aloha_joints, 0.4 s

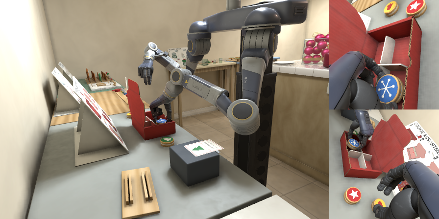R joints 93 46 -50 108 97 -106 -49, 341 -338 179, 12 18 -98, 55 81 22, 24, tips 15 27 124, 23 66 126, 6 66 126, -10 41 66, -21 39 59. L joints 31 45 -85 111 35 -73 16, 394 -32 51, 4 3 -100, -59 81 0, 32, tips 15 -15 124, 15 -78 125, 6 -45 63, -10 -43 56, -22 -42 51. Torso joints 567. Base. Camera 715 831 397, -35 -89 -30, -92 38 -6
[0.533, 0.789, -1.485, 1.930, 0.609, -1.271, 0.282, 0.33, 0.015, -0.015, 0.124, 0.015, -0.078, 0.125, 0.006, -0.045, 0.063, -0.010, -0.043, 0.056, -0.022, -0.042, 0.051, 1.629, 0.806, -0.871, 1.877, 1.688, -1.844, -0.864, 0.25, 0.015, 0.027, 0.124, 0.023, 0.066, 0.126, 0.006, 0.066, 0.126, -0.010, 0.041, 0.066, -0.021, 0.039, 0.059, 0.567, 0.000, 0.000, 0.000]

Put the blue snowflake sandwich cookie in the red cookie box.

[0.572, 0.738, -1.543, 1.893, 0.559, -1.208, 0.255, 0.17, 0.015, -0.028, 0.123, 0.016, -0.065, 0.123, 0.006, -0.045, 0.062, -0.010, -0.043, 0.055, -0.021, -0.041, 0.051, 1.629, 0.806, -0.871, 1.877, 1.688, -1.844, -0.864, 0.25, 0.015, 0.027, 0.124, 0.023, 0.066, 0.126, 0.006, 0.066, 0.126, -0.010, 0.040, 0.065, -0.021, 0.040, 0.059, 0.567, 0.000, 0.000, 0.000]
